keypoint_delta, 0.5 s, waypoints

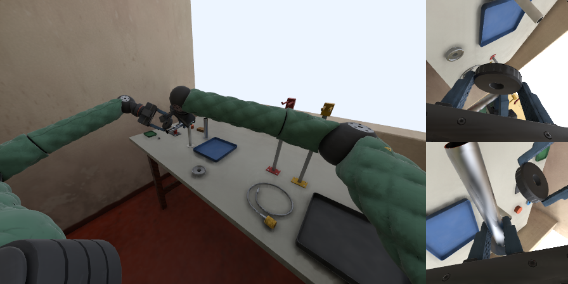R -147 253 658, -18 71 68, -72 -57 40, 19. L -243 262 697, 89 45 -5, 39 -73 56, 68. Camera 1289, 0 47 88, 100 0 0

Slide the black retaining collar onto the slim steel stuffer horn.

R503474489512493505550511500 L479475430503448474531459514
